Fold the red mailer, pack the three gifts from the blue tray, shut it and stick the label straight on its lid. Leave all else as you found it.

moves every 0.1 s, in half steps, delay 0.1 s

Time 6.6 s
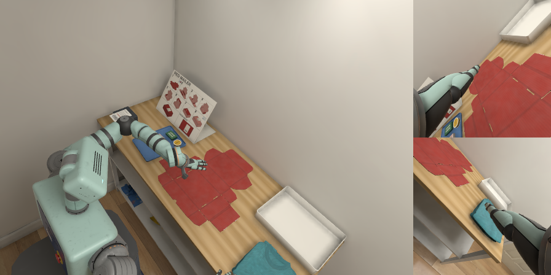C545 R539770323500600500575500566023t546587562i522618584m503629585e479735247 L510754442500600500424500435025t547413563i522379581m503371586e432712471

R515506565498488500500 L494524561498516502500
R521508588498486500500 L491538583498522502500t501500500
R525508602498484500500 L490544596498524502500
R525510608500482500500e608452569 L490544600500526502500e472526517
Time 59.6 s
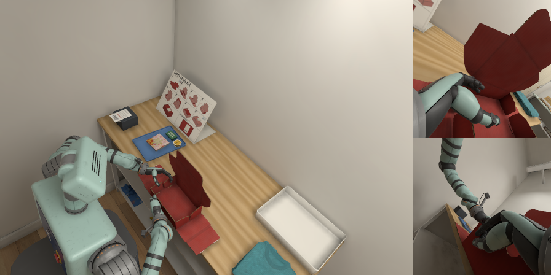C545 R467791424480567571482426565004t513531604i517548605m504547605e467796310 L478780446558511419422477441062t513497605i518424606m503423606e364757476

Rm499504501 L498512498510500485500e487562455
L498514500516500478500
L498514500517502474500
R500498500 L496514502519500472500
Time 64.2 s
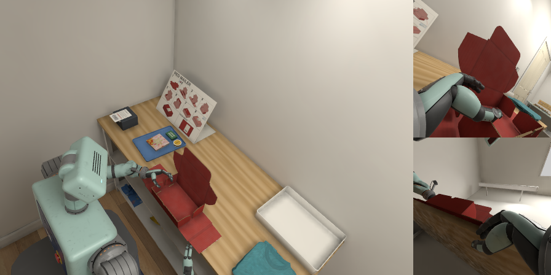C545 R513813378506523597501403523018t513524604i517555605m503555605e457794300 L478784447561511421421518441056t521493605i518424606m505423605e364785448

R501472494498494500500t500484500i500515500m501515500
R501472494496494500500m501517499
R502470496494494501500m501515499
R504470500492492499500m500512499
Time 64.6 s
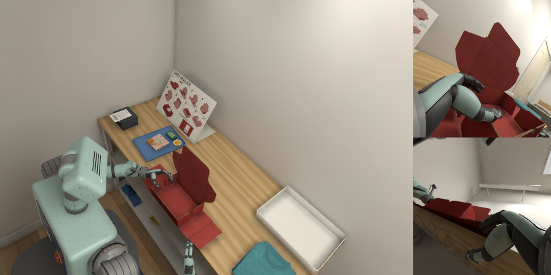C545 R514808377501525597500403525055t513505605i517574606m504572605e457793296 L478784447561511421421518441057t522493605i518424606m505423605e363785448

R506470499490490499500e519494486
R510470501488486499500e525496489
R513468505486482499500m499501500e541492486 L500506496500500498500
R513464511484478498500m499499500
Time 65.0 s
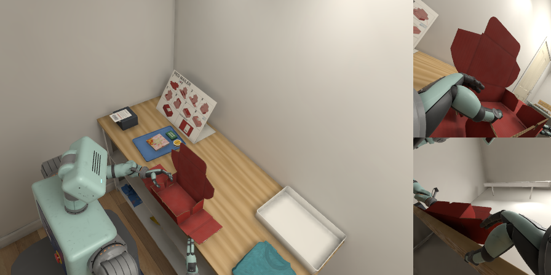C545 R515802377494533594497405533063t513503604i517575606m504582604e461792292 L478784447561511421421518441057t522494605i518424606m505423605e363785448

R515460512481474496500m499497500
R518458518479470496500m499496500
R518456522481468496500m500496501
R519456528483470494500
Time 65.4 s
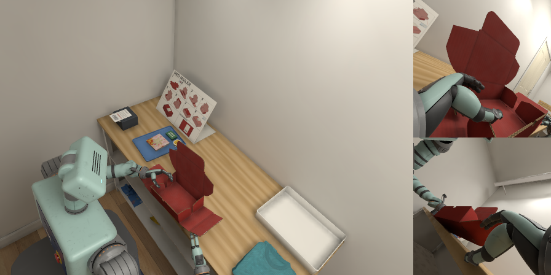C545 R518794379477546586488411544061t513503604i517575606m503579605e477788288 L478784447561511421421518441058t522494605i518424606m505423605e363785448

R520454534483470494500m500498501
R520456540485472493500
R518460542485474493500
R512462543489478493500
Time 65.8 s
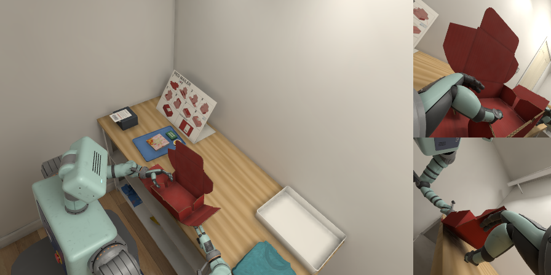C545 R522786386461557572473418550059t513503604i517575606m503574606e497781293 L478784447561511421421518441058t522494605i518424606m505423605e363785448

R509464543491480493500
R498472542493486495500m500502499
R488478541496492498500
R478484538498496498500
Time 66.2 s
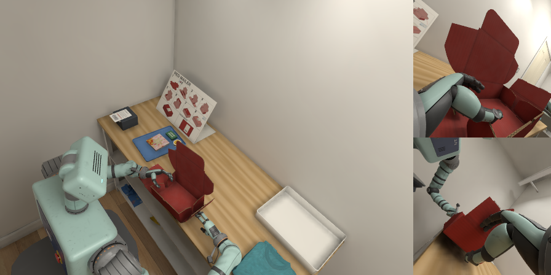C545 R523779395454564561462423551059t513503604i517574606m503574606e510775302 L478784447561511421421518441058t522494605i518424606m505423605e363785448

R471488535 L498506498
R471492533496500496500i501503499
R471496533491500493500
R471502533487502489500
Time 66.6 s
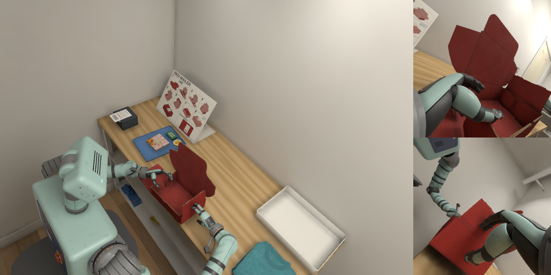C545 R518777403453566559459425552059t513503604i517574605m503576605e511775307 L478784447561511421421518441058t522494605i518424606m505423605e363785448

R471506531480502484500i500503500m500499500 L498506498
R475512527474500481500i500504500
R480516522471500477500
R486518518469500475500i500503500
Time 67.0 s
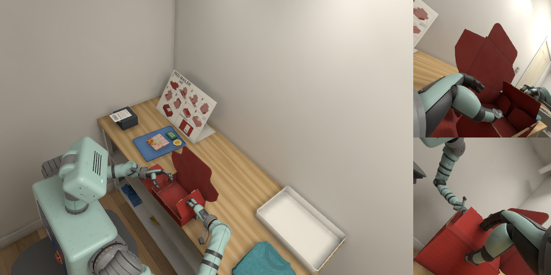C545 R513779409462578549452438562059t513503604i518575605m503575605e515772310 L478784447561511421421518441058t522494605i518424606m504423605e363785448

R489520513469500477500m500500501
R493518509474500479500i500499500m500501501
R494514505478500482500i500498500
R496508500485500490500
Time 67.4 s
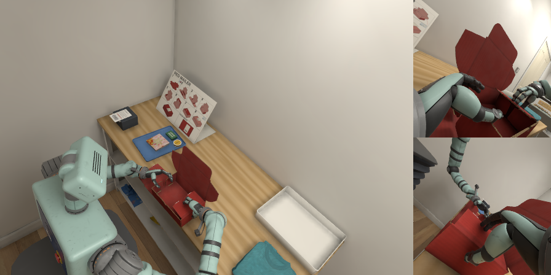C545 R511784412477592530443462573060t513503604i518577605m504575605e521765314 L478784447561511421421517441058t522494605i518424606m505423605e363785448

R498504500491500495500
hold
hold
R501502506499498494500t500503500i500495500m500497500
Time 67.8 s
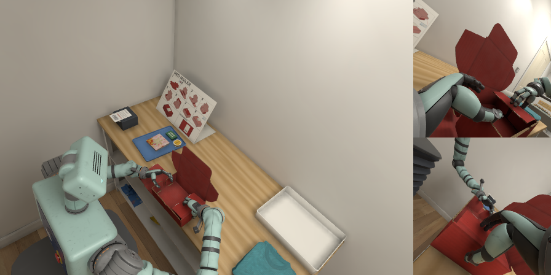C545 R511786412482596523441470575060t513503604i518576605m503576605e523763316 L478784447561511421421517441058t522494605i518424606m504423605e363785448

R501504510497496486500t500505500i500493500m500495500
R499508514496494482500t500505500
R502510518496494480500t500505500i500494500m500495500
R501512514496496478500t500505500i500494500m500495500
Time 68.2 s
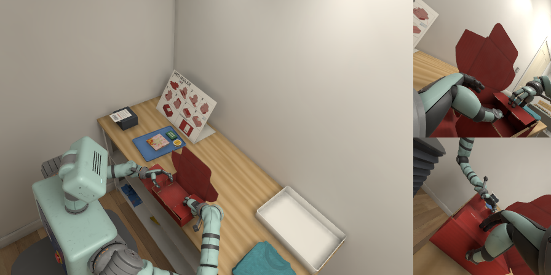C545 R511787414489597521437476574052t513507604i518571605m504573605e523762318 L478784447561511421421517441057t522494605i518424606m504424605e363785448

R501514508498498478500t500501500i499499500m499500500
R500516502498500480500t500508500i499496500m500499500
R500518498498502480500i499497500
R502518496500502482500t500508500i500496501m500498500
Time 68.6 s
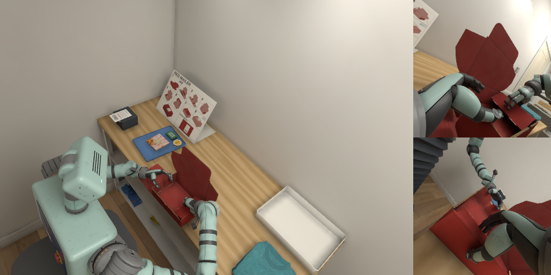C545 R512790415504598519433488573048t513508605i518568605m503570605e524761321 L478784447561511421421517441057t522494605i518424606m504424605e363785448

R499516494502502484500t500507499i500496500
R499516494504502483500i500495500m500497500
R500514496504502483500t500506499i500495499m500497499
R499512494505502485500t500507499i500494499m500496499
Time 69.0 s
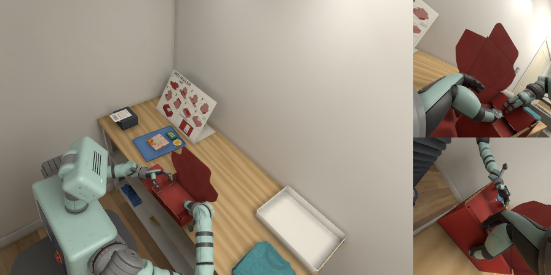C545 R513793414517596521433496574040t513514604i518565605m503568605e523763318 L478784447561511421421517441057t522494605i518424606m504424605e363785448

R501510494507502487500t501508499i500494499m500496499
R501508494509500489500t501508499i500494500m500496500
R501508494509500489500t501509499i500494500m500496500
R501506494509500491500t501509499i500494499m500497500
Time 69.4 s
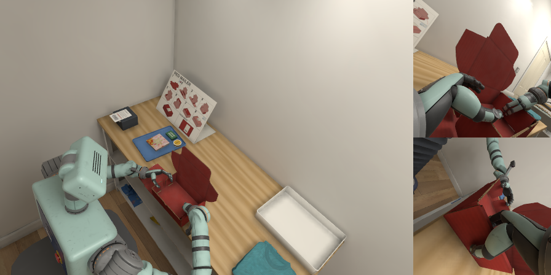C545 R514795413527593525433499574030t512519603i517559604m503563604e521766315 L478784447561511421421517441057t522494605i518424606m504424605e363785448

R501502494511500491500t501510499i500493499m500496500
R501500494511500489500t501510498i500493499m500496500
R501498494509500491500t501511497i500491498m500495499
R501496494507500493500t501511497i500488497m500495499
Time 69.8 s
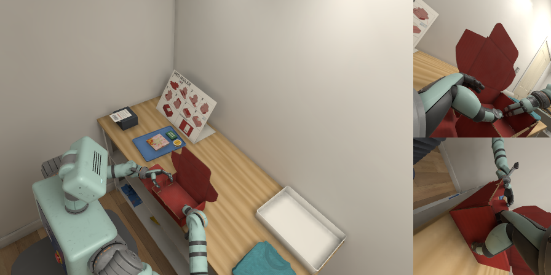C545 R515796412534588532433499574021t512524603i518557605m503559604e518768311 L478784447561511421421517441057t522494605i518424606m504424605e363785448

R502494496506500495500t501512497i499486496m500495499
R504494496t501513497i499485496
R504492496t501514496i499484496m500495499
R504492496t501514495i500484495
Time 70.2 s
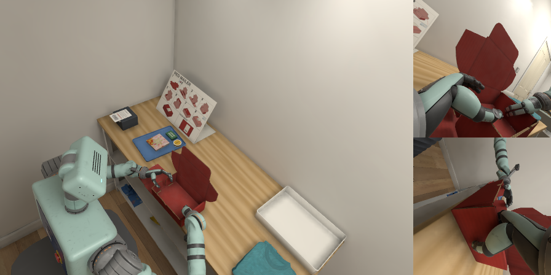C545 R515796412537586536433498574017t513526603i518556605m503556604e517769309 L478784447561511421421517441057t522494605i518424606m504424605e363785448

Rt502516494i499483494m500494498
Rt502517494i499483494m501493498
Ri499483494
R502496498t502518493i500484494
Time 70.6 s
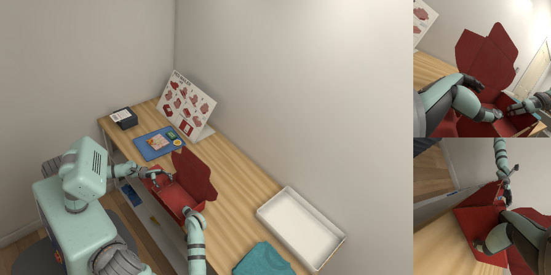C545 R515795411537586536433498574011t513529603i517552604m503553604e517769309 L478784447561511421421517441057t522494605i518424606m504424605e363785448

Rt502519492i499485494m500495498
Rt502518492i499486494m500495498
Rt502519492i499485494
L498504498498500500500
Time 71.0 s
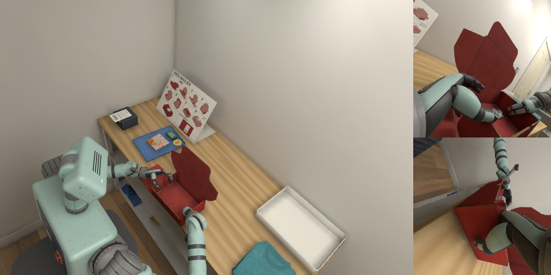C545 R516795411537586536433498574004t512532602i517548604m504550603e517768308 L478784447561511421421518441057t522494605i518424606m504424605e363785448

Rt502517494i499487495m500496499 L498502498494500505500
Rt502514494i499488495 L500498500491500509500
R498498500t502513495i499489495m500497499 L500494500487500511500
R498500500t502512496i500489496 L498494500487500511500
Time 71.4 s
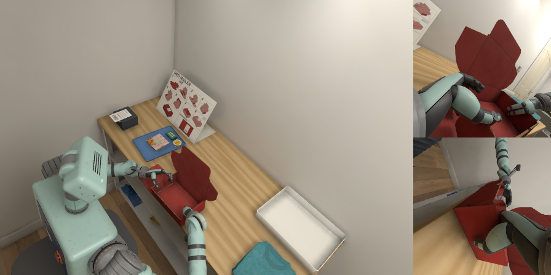C545 R516795411537586536433498574004t513532603i518548604m504549604e517768308 L478784447560510421420510440060t516496604i518424606m505424605e362783451

R498504500t502511496i499490496 L498494500489500511500
R498506500i499491496m500498499 L500494500491500509500
R498506498i499492497 Lt500501500m498500500
R498506498t501511496
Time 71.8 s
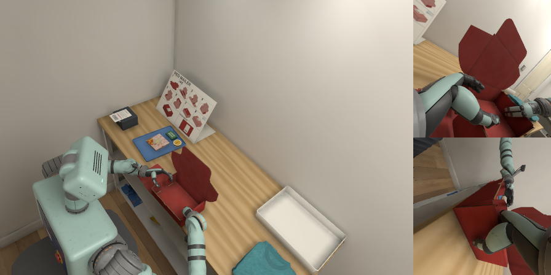C545 R516796411537586536433498574005t513531603i518547604m504549603e517769308 L478782447560508421420500440060t513497604i518424606m505424605e361778457

R498510498m500499500
R498512500 Lm498500500
R500516500 Lm498500500
R500514500t504510497
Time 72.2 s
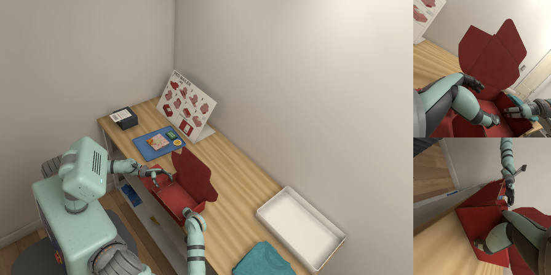C545 R516797411537586536433498574005t511531603i518547604m504549604e516769308 L478782447560508420420500440061t513497604i518424606m504423605e361777457

R500512500 Lm498500500
hold
hold
Rt504508498i499495498
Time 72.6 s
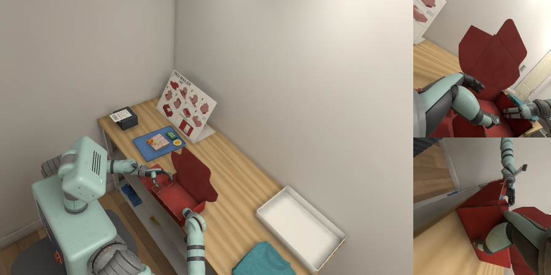C545 R515798411537586536433498574005t511530603i518547604m504549604e516770308 L478782447560508420420500440061t513497604i518424606m504423605e361777457

R502510498t501503499i500498499
Rt500499500i500501500m500501500 Lm498501500
R504510496500500498500t500499500i500501500m500502500
R504512496t500498500i500502500m500503500
